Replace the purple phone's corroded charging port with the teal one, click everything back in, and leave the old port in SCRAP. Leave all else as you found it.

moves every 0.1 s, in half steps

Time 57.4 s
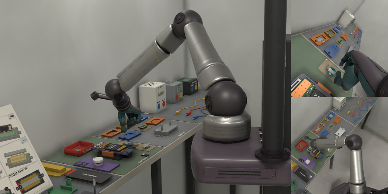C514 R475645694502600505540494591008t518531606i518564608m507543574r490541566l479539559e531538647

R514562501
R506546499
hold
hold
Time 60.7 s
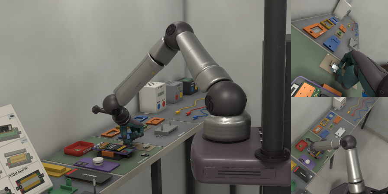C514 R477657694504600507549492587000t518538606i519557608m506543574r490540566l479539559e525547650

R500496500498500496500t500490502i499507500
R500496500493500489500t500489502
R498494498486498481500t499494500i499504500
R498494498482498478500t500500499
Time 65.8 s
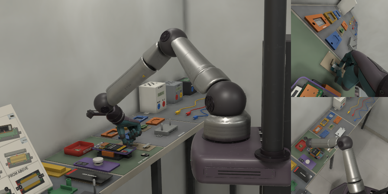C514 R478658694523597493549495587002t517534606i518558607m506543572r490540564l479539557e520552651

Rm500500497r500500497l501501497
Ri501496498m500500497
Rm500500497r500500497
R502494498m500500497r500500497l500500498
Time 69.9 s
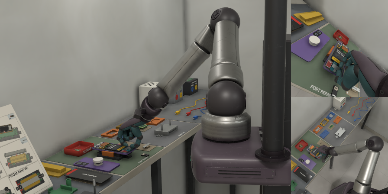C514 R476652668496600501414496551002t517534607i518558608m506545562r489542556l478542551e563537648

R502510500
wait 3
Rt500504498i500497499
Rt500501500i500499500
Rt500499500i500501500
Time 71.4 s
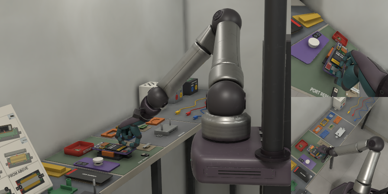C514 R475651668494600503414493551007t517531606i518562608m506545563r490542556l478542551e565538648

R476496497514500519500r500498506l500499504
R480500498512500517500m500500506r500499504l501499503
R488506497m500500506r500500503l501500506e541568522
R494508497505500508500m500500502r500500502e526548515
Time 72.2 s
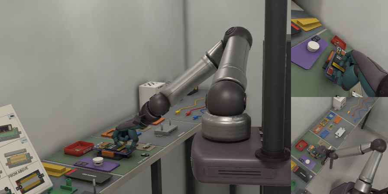C514 R471652668483598510416480550007t517532606i518562608m506544573r490540565l479540559e575554654

R500510498
R500512500
R500514500t501499502
R500516500
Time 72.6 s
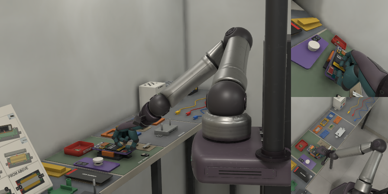C514 R471653667483598510416481550005t517533604i518562608m506544574r490540566l479540559e575554654

R498520500t501498503
R498522500
R498524500t501497505
R498526502
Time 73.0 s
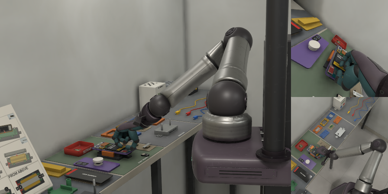C514 R472653667484598510415481550004t517534603i518562608m506544574r490540566l479540559e575555655

Rt502495506
R498522502
R498502502500500500500t502494507
R504486502498500498500t502493508
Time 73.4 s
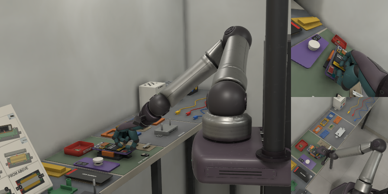C514 R472653668485598510415482550005t518533605i518562608m506544574r490540566l479540559e574553654

R518484500495500490500
R532488497490500485500t501493505
R532498497493500487500t500495502e475444476
R522508500495502490500t499497500e487476489
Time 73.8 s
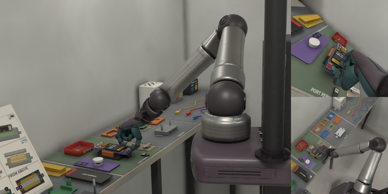C514 R475651667491599506414489550011t519527611i518562608m506544574r490540566l479540559e570543650

R510514499t499502497e496504502
R506518499498500498500t498503497
Rt498502498
R502510502500500500500t498502499
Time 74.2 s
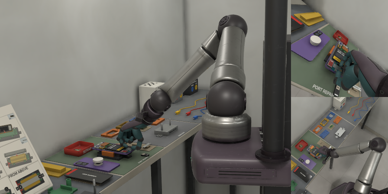C514 R477653667492600504414491551007t519531606i518562608m506544574r490540566l479540559e570543650

Rt498501500
hold
Rt498500502
Rt498500502i500499500
Rt499504502i501495500
hold
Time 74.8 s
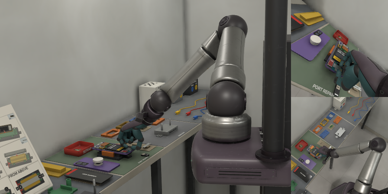C514 R477653667493600504414491551006t518532605i518562608m506544574r490540566l479540559e570544650

Ri500500499
hold
Rt500502500
Rt500497500i499500500
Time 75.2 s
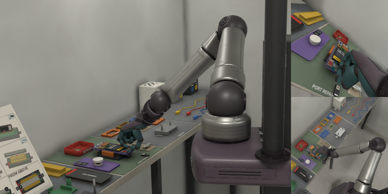C514 R477654667493600504414491551001t518536606i518561607m506544574r490540566l479540559e570544650

Rt500501499i500495499m500500498r500500499l500500499
Rt501505497i502492497m500500497r500500497l500500497
Rt501508496i502490496m500500497
Rm500500497r500500497
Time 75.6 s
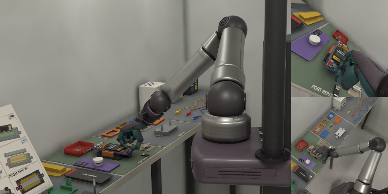C514 R477654668492600505414491551001t518536605i519560607m506544571r490540563l479540557e570544651

Rt500509495i501490495m500500497r500500497l501501498
Rm500500497l501501498
R500500498m500500497r500500497l501501498
R502498498m500500497r500501497l500500498
R502494498
R502492498m500500497r500501498l500500498
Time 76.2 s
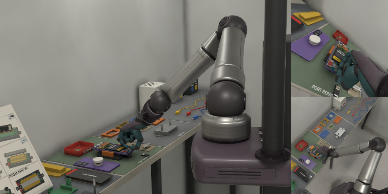C514 R477654668493600504414491551001t518536605i518560607m506544566r490541558l479540553e570544650

hold
hold
Rt501510495i502489494m500501498r500501499l500501499
hold
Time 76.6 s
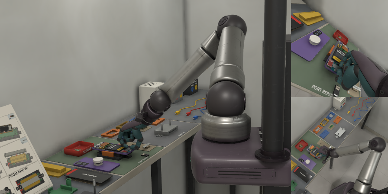C514 R477653668493600504414492551001t517536606i518560608m506545563r490541557l478541552e570543650

hold
Rt501507496i502492496
Rt500502499i500497499
Rt500498500i500501500m500500501
Rt500496500i499504499
Rt500494500i499506499r500500501l500499501
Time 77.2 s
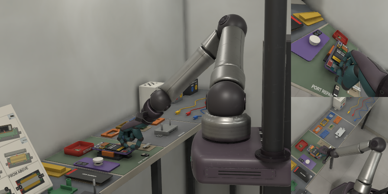C514 R477653668493600505414491551003t517535606i518561608m506545563r490542557l478542552e570543650

R500498498t500493501m500499505r500498503l500498504
Rm500500506r500499506l500499503
Rt500497500i500501500m500500506r500499504
R500494498500498500500m500500506r500500503l500500502
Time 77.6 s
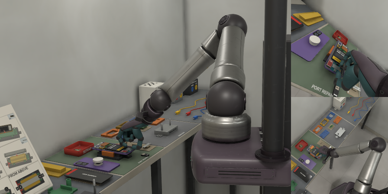C514 R477653667493600505414491551012t517528607i517566608m506545569r490540562l478540555e570543650

R502478498500494500500m500499505r500500502
R506464497502484500500
R510466497502466500500r500500502l500500502
R516478498502450500500r500500502
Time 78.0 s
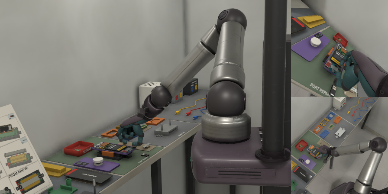C514 R477649667492600505411491544012t518528606i517566608m506543574r490540564l478540557e569537646

R522490498502434498500
R524496497504424498500r500500502l501499502
R526498497504420498500
R526498497504418498500
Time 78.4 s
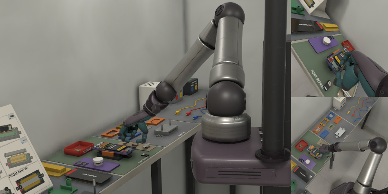C514 R480647667492600504401492506012t518528606i517566608m506543574r491540566l479539559e566533644

R528498497502418498500e477508512
R528500497502416498500e476514517
R528500495502416498500
R526500495502416498500
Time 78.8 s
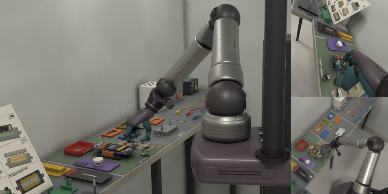C514 R485647667492600501409493460012t518528606i517566608m506543574r491540566l479539559e563534646

R526500495504418498500
R524502497504420498500
R522516496502428498500
R518532498502440498500
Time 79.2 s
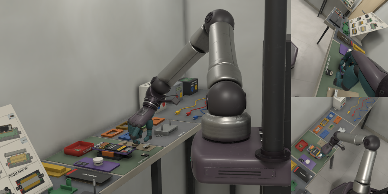C514 R488648667492600500436495424012t518528606i517566608m506543574r491540566l479539559e558539650

R512548497500462498500
R508552497
R504538498
hold
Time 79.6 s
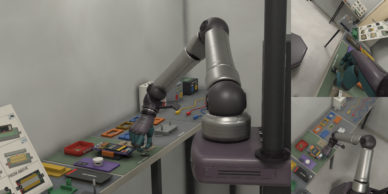C514 R490655666493600498449495414012t518528606i517566608m506543574r491540566l479539559e555546654

hold
hold
hold
R502506496502502500500
R502514496502506500500
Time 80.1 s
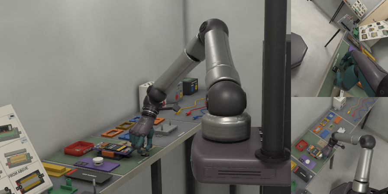C514 R490657667493600499449495414012t518528606i517566608m506543574r491540566l479539559e555546654

R502518496
R502516498
hold
hold
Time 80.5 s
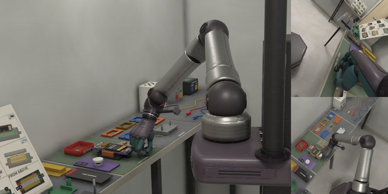C514 R490659666493600499447496415012t518528606i517566608m506543574r491540566l479539559e555547655

Rr499500500
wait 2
R502500498r500500499
R502496500
hold
R502498502
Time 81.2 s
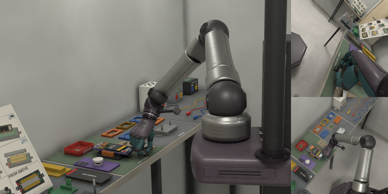C514 R490659667493600499447496415012t518528606i517566608m506543574r490540566l479539559e555547655

R502502500
R502504500
hold
hold
R504500496505500508500
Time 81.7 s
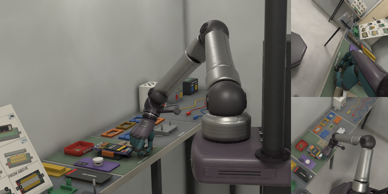C514 R490659667493600500447496415012t518528606i517566608m506543574r490540566l479539559e555547655

R506498495507500511500r500500501
R507500493507502511500
R504500496
R502502498
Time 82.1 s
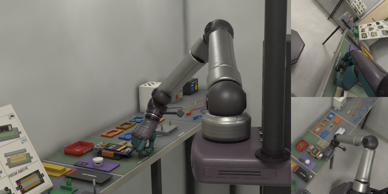C514 R491660666488599503447496416012t518528606i517566608m506543574r490540567l479539560e559547654

hold
Rr500500499
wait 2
Rt500505500i501495500
hold
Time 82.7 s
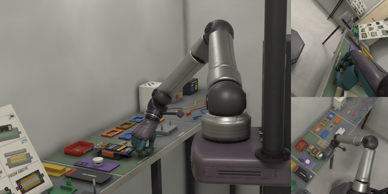C514 R491660667487599503447496416011t518529606i518565608m506543574r490540566l479539560e559547654

Ri500495500
Ri500496500
Rt500498500i500499500
Rt500499499i500497498m500500499l500500499
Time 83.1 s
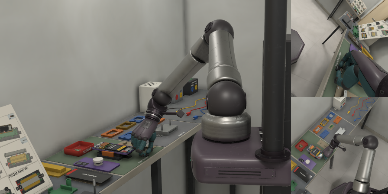C514 R491660666487599503447496416005t517532607i518561608m506543574r490540566l479539560e559547654

Rt501502498i501496497m500500497r500500497l501500497
Rt501505498i501494498
Rm500500497r500500497l501501497
Ri501494498m500500497r500500497l501500497
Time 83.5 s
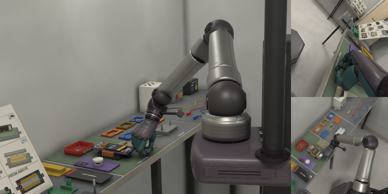C514 R491660667487599503447496416005t518532606i518560608m506544571r490540563l479539557e559547654

Rt500504498m500500497l500500498
Rm500500497r500500497l500500498
hold
Ri501494497m500500497r500501497l500501498
R502498496
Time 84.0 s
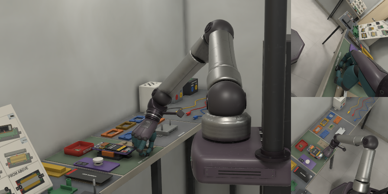C514 R491660667487599503447496416005t518532606i518560608m506544566r490540559l479540553e559547654

R502494496m500500497r500501498l500501498
R500488498
R500482498
R500474498m500501499r500501499l500501499
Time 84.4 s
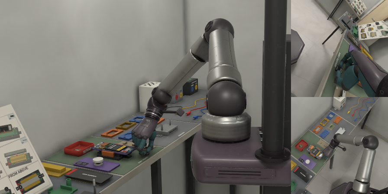C514 R491658666487599503447496416005t518532607i518560608m507544564r490541557l478541552e559546654

R500462498
R490448501500498500500
R473438507500494500500m500501499r499501499
R449446511500492500500
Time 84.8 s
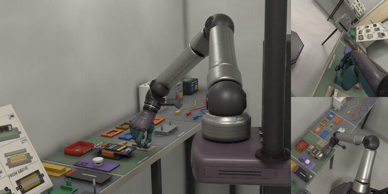C514 R488650667487599503448496415006t518532607i518560608m506545563r490542556l478542551e559542651

R431468515502488500500
R431492515502488500500
R449514511
R472520505
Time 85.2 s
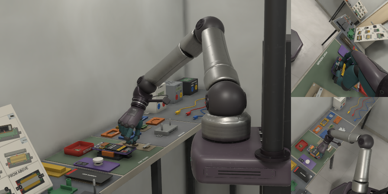C514 R478649670487599503453496412006t518532607i518560608m506545562r490542556l478542551e551544653

R488516501
hold
hold
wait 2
R502504500500504500500
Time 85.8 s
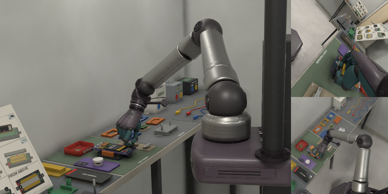C514 R477650670487599503453496412006t518532607i518560608m506545562r490542556l478542551e550546654

R504510500500508500500
R504514500500508500500
R502512498
R502508498
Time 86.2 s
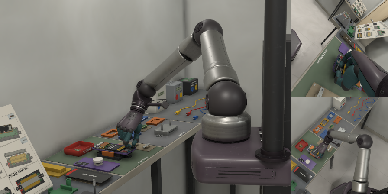C514 R477653670487599503450496414006t518532607i518560608m506545562r490542556l478542551e550547654

hold
R502502498
hold
hold
Rt500502499i501497499
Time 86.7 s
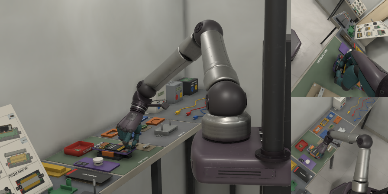C514 R477653670487599503450496414006t518532607i518560608m506545562r490542556l478542551e550547655

Rt500500501i500499500
Rt500498500i500502500
Rt500496500i499504500
hold
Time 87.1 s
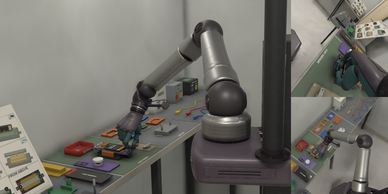C514 R477653670487599503450496414008t518530607i518561607m506545562r490542556l478542551e550547655

Rt500499500
Ri500503501
hold
R500492496i500503502
R497478494496500500500
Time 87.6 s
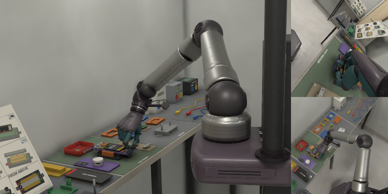C514 R477653670487599503450496414011t518529607i518565608m506545562r490542556l478542551e550547655

R493472491488500499500
R490478485477500496500i500501500m500499504r500500503l500499503
R488490481473498495500i500500499m500498507r500499504
R488498481473498495500m500499508r500498507l501498506
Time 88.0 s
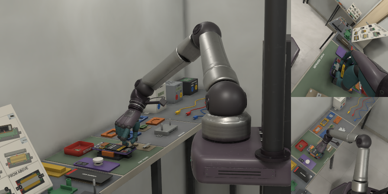C514 R476650668489599492450487414011t518529607i518566608m506544567r490541559l478541553e549549655

R490504485480498498500t499500500m500499507l501499504
R493510491488500499500m500500505r500500504l500500503
R497512494r500500502l500500502
R500512496r500500502
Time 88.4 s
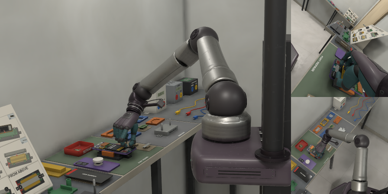C514 R475651666490598484450481415011t517529607i518565608m506543573r490540564l478540558e547553657

R502510496m500500501r500500502
R502508498l501500501
R502508498
R502510496
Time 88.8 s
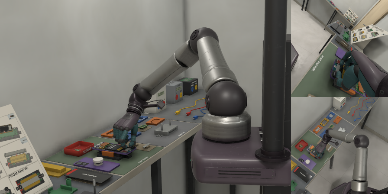C514 R475652666490598484450481415009t517530605i518565608m506543574r490541566l479540559e547554657

R502512496t501499501
R502516496t501498502
R500518496
R500520496t501497503
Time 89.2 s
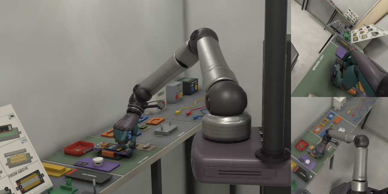C514 R475652666490598485450482415009t517531604i518565608m506543574r490541566l479540559e547554658

R499522494t501497504
R499526494t501496504
Rt501495505
R499526494496498500500t501495506
R501514494t501494506
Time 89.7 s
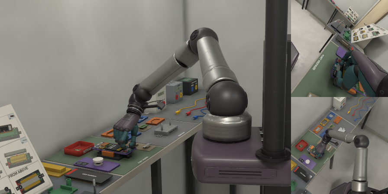C514 R475653666490599486450483415008t517531603i518565608m506543574r490541566l479540559e546554658

R501496494t501494507
R500486500502500498500t501493507
R501484512511500493500
R502488522519500490500t501494504
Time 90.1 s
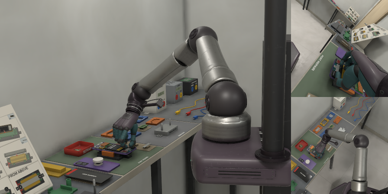C514 R475651666492599486450484415011t518529608i518565608m506543574r490541566l479540559e546552657

R503492524521500488500
R502500518517500490500t500502498
R501508510t499504496l500499501
R500514504506500497500t499504496
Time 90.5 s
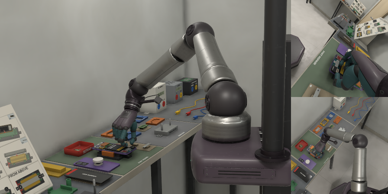C514 R475651671498600497449496414013t518526609i518565608m506543574r490541566l479539559e543548655

R502516502
R502512500
hold
Rt500501500
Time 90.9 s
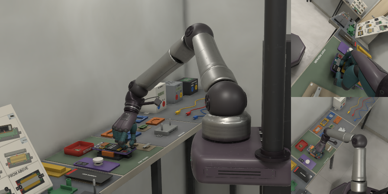C514 R475653671498600498449497414010t517529607i518565607m506543574r490541566l479539560e542549655

Ri499500501
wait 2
Rt500504500i500496501
hold
Rt500503500i500496501
Rt500499499i501495500
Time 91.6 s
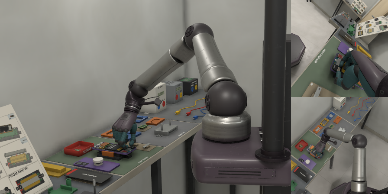C514 R475653671498600498449497414007t518531607i518562607m506543574r490541566l479539560e542549655

Rt500501498i500499499m500500499l500501499
Rt500504497i500497498m500500497r500500497l501501498
R502502498t501509497i501494498l501500497
Rt501508497i501494498m500500497r500500497l501500497
